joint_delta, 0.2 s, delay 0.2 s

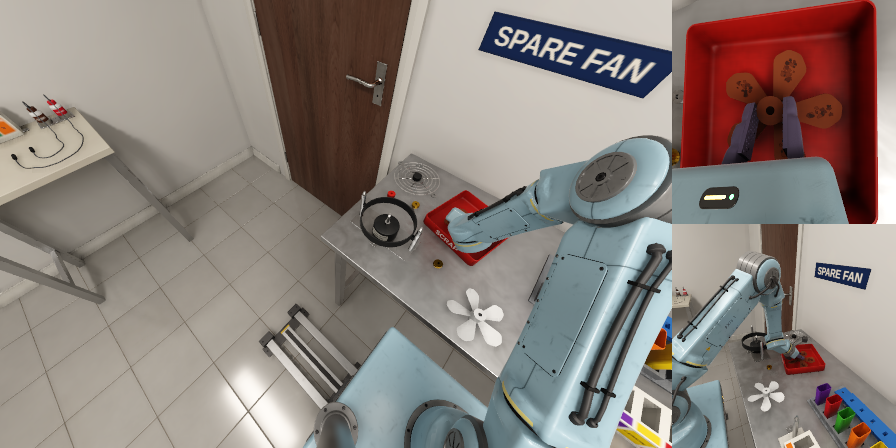R joints -17 44 14 121 -146 50 -36, 587 189 38, 75 -6 -65, -8 -100 -1, 28. Torso joints 485. Camera -7 233 661, 42 38 -83, 67 -74 0

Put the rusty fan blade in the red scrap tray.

R499506499499495504503472
